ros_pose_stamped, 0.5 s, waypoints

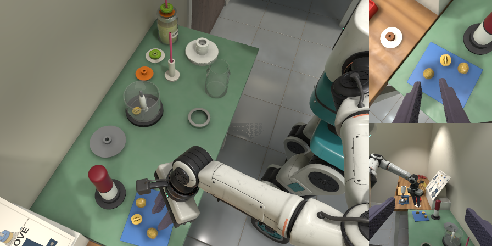R 372 -110 473, 0 99 -12, 100 0 -1, 128. L 288 615 109, 17 27 -95, 85 -52 0, 32. Base. Camera 125 742 897, 30 -42 -86, -82 -58 0
right_pose: {position: {x: 0.3724, y: -0.1096, z: 0.4726}, orientation: {x: -0.531, y: -0.529, z: -0.465, w: 0.470}}
right_gripper: {position: 0.1280}
left_pose: {position: {x: 0.2879, y: 0.6147, z: 0.1085}, orientation: {x: -0.862, y: -0.481, z: -0.142, w: 0.080}}
left_gripper: {position: 0.0322}
base: {forward: 0.0000, left: 0.0000, turn_left: 0.000}

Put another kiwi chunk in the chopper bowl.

right_pose: {position: {x: 0.3727, y: -0.1094, z: 0.4725}, orientation: {x: -0.531, y: -0.529, z: -0.465, w: 0.470}}
left_pose: {position: {x: 0.2996, y: 0.6428, z: 0.0242}, orientation: {x: -0.862, y: -0.478, z: -0.146, w: 0.082}}
left_gripper: {position: 0.0462}
base: {forward: 0.0002, left: 0.0000, turn_left: 0.000}
